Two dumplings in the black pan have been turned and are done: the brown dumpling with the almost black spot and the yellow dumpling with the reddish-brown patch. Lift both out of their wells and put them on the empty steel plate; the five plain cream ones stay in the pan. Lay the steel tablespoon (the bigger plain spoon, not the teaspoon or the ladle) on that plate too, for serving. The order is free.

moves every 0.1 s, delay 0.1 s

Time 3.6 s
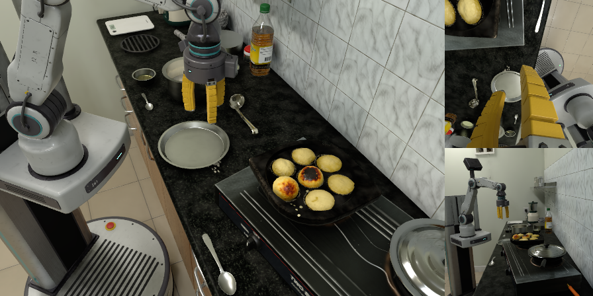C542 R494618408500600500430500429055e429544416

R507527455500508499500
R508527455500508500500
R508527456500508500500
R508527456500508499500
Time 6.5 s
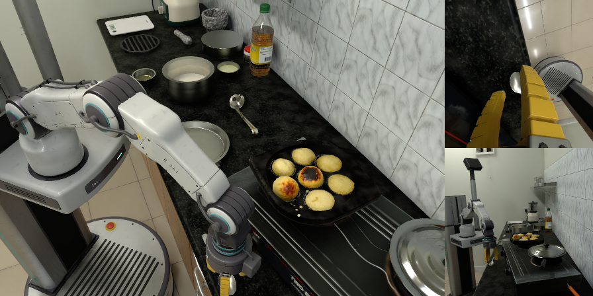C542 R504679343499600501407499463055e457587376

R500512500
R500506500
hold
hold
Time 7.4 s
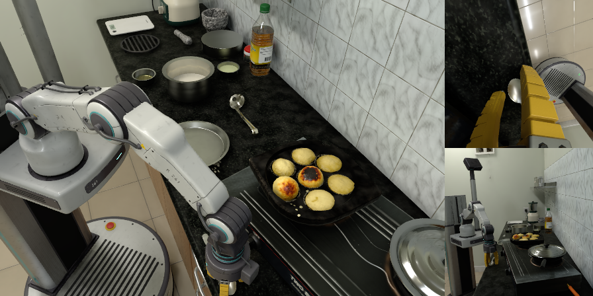C542 R504683343500600500407500463055e457588375

hold
R500501499500500500490
R500501499500500500490
R499501499500500500496
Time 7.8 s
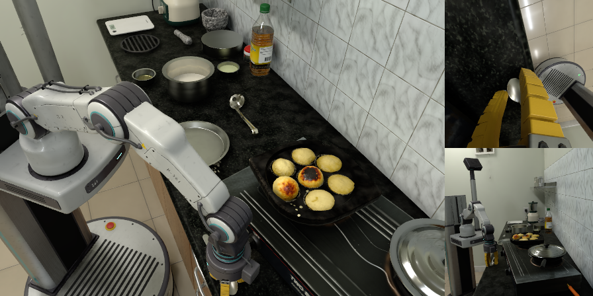C542 R504683343500600500407500463042e457588375

R499499500
R499493500
R499485500
R499478500500500500497
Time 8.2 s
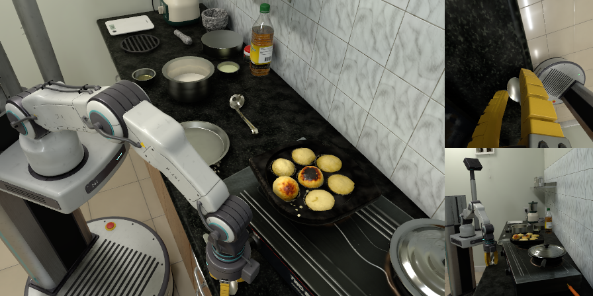C542 R504681343500600500407500463042e457587376

R499476500
R499483500
R500491499
hold
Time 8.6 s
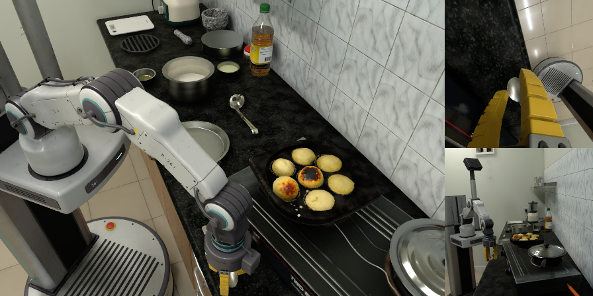C542 R504673343500600500407500463042e455582377

hold
hold
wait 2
R499492503
R498483508
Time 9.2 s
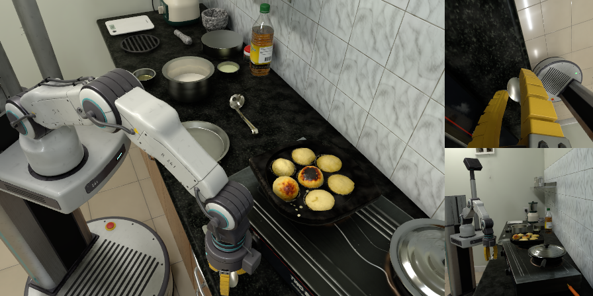C542 R504671343500600500407500463042e455581377

R497472515
R496465521
R494463529
R493466537
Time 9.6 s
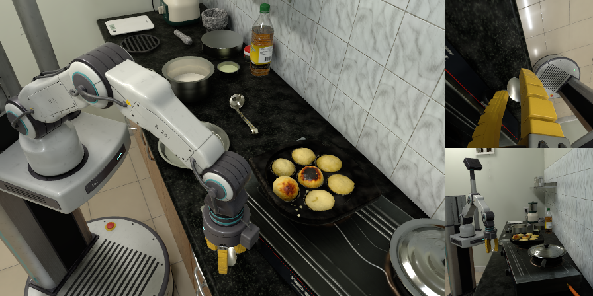C542 R503659351500600500407500463042e452573382

R492473543
R492481546
R491489549
R491495550
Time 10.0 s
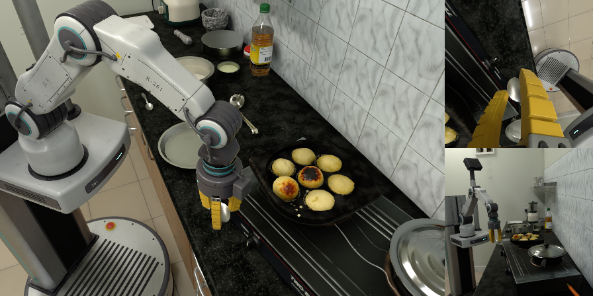C542 R499648373501600500407500463042e445557397

R491499551
R491500551
R491500550
R492500550
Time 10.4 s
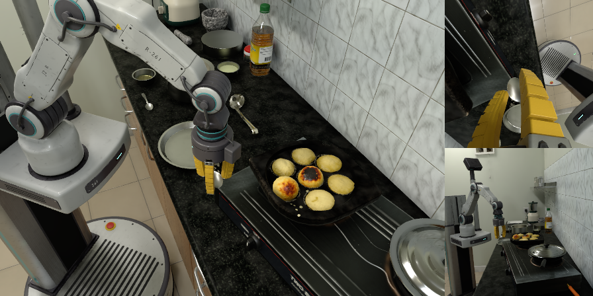C542 R496648396500600500407500463042e441551409

R491499550
R491500550
R491501550
R492503550
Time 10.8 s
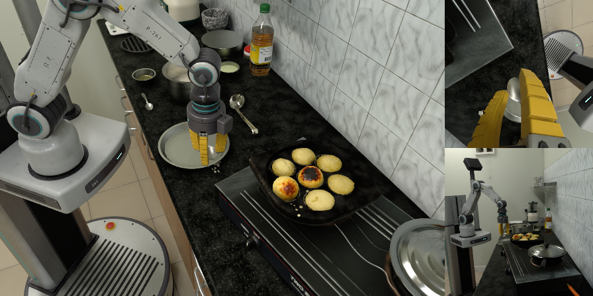C542 R492648416500600500407500463042e438549417

R492510548
R493519545
R493529538
R495535531
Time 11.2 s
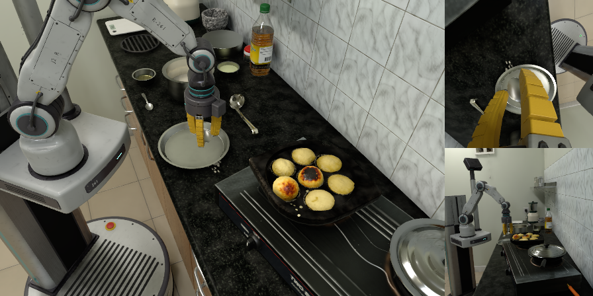C542 R489656439500600500407500463042e440551429

R497535521
R498530512
R499521506
R499513503
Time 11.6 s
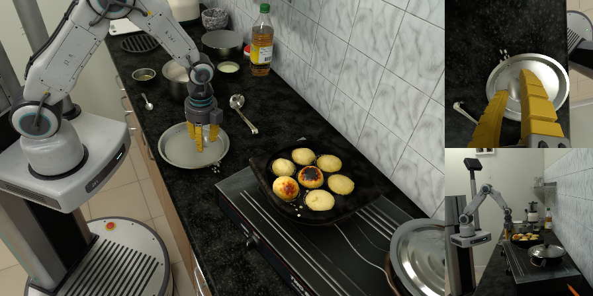C542 R488669446500600500407500463042e447557435

R500506501
R500503499
R500501499
hold
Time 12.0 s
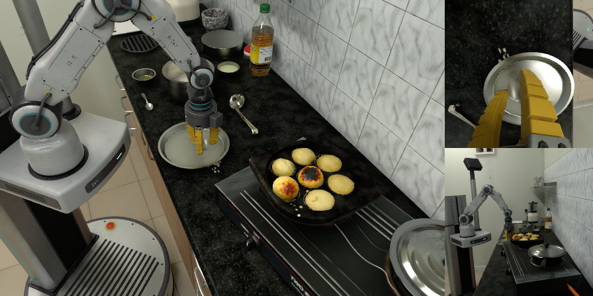C542 R488671446500600500407500463042e448558435

hold
hold
hold
R500499498
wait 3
R500508499
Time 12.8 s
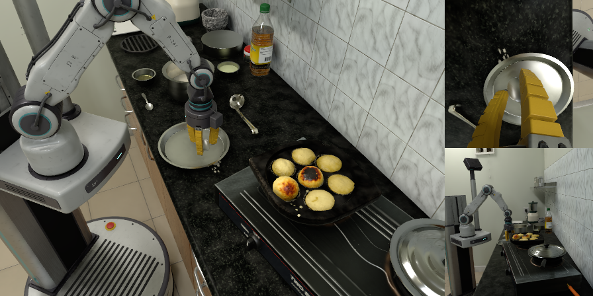C542 R488671446500600500407500463042e448558435

R501517500
R501521500
R500520499
R500515499
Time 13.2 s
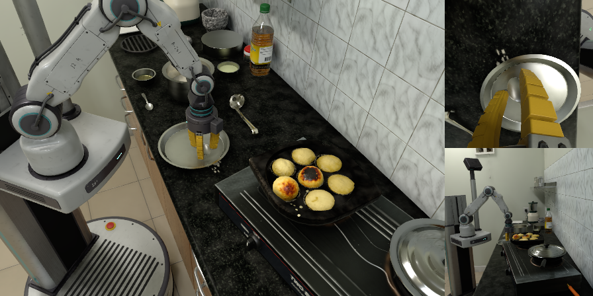C542 R488678446500600500407500463042e453563436

R500508499500500500505
hold
hold
hold
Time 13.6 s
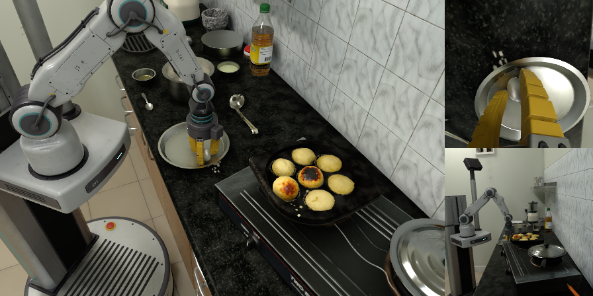C542 R488682446500600500407500463048e454564437

hold
hold
hold
R500490499
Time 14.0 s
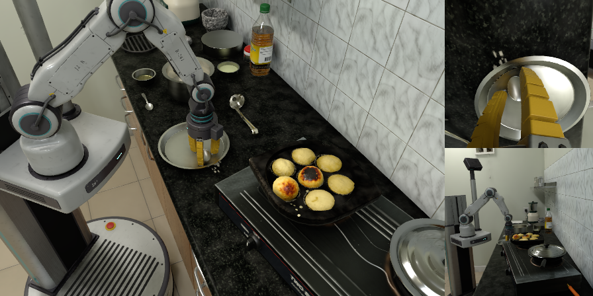C542 R488682446500600500407500463048e454564437

R501479498
R507467492501502499500
R515458485501504497521
R521455480501505496500
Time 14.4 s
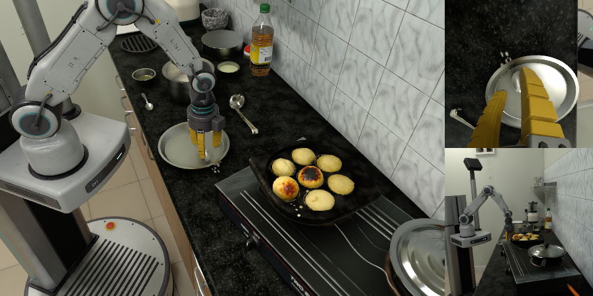C542 R490671444501600500406501465048e450559434

R523456478501506496500
R524456477501507496500
R525456476501507496500
R526458475501507496500
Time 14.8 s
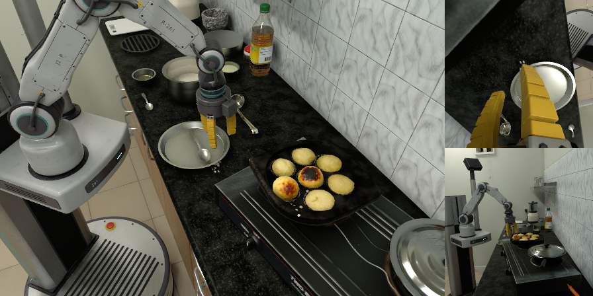C542 R502648433509600501403509476065e441551426

R527460474501507496500
R530463471500507495500
R533466469500508494500
R535472466500509494500
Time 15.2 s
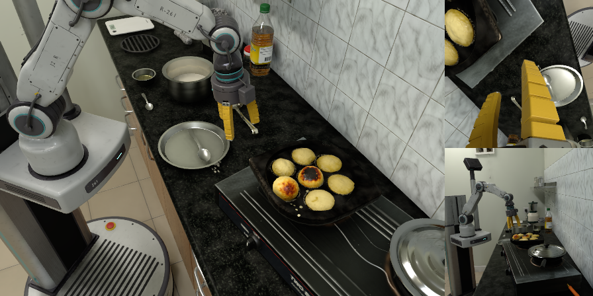C542 R515631421516599500402516487071e442551420

R537478464500510493500
R539485462500510492500
R540490462500510492500
R540495461500510492500
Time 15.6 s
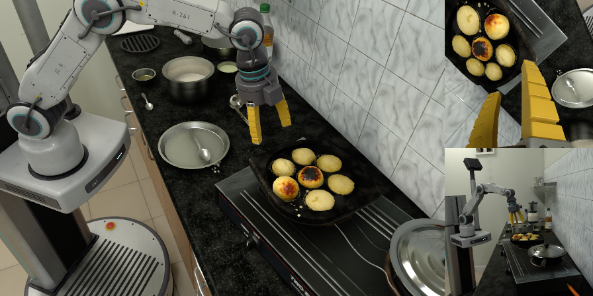C542 R532624406526596497404526502071e450558414

R540498461500510492500
R535500465500509493500
R529501471500508494500
R520501479500506495500
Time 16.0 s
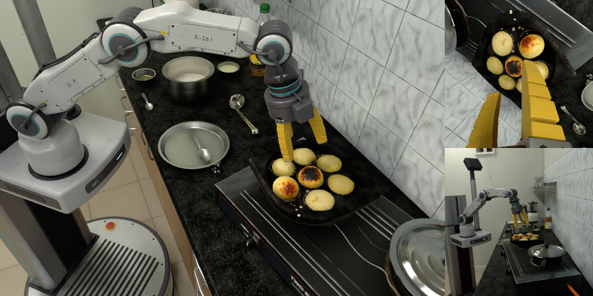C542 R547624391534594494408535515071e461572407

R513500486500503497500
R507499493500501498500
R502500497
R500499498
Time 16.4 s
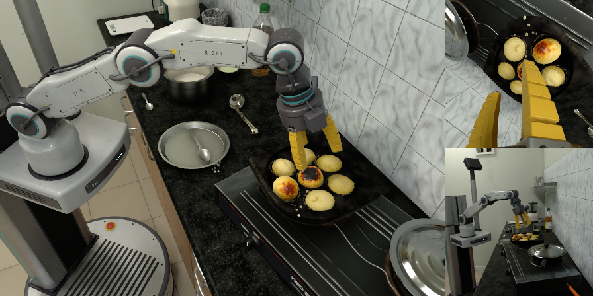C542 R551624388537593493409537518071e464577405

hold
hold
hold
R502507499
R505515499
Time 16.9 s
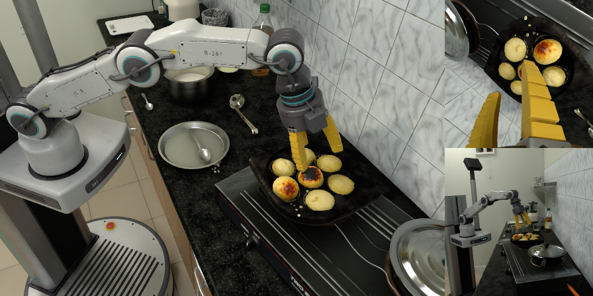C542 R551624388537593492409538518071e465578405

R509525499
R511530498
R510527498
R507519498
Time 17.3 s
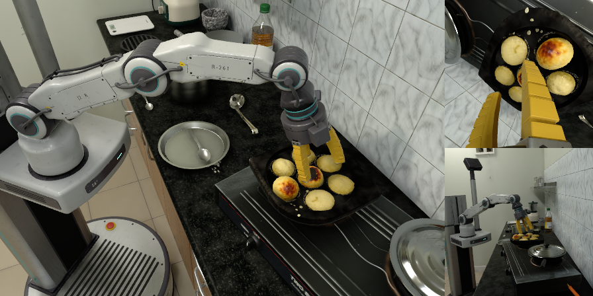C542 R556636387537593493409537518071e469586405

R504511498
R502506499
hold
R500500499
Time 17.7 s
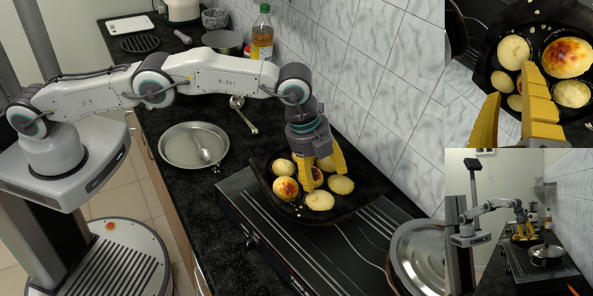C542 R558641387537593493409537518071e470589404

R499499499500500499461
R499500499
R499499499500500500500
hold
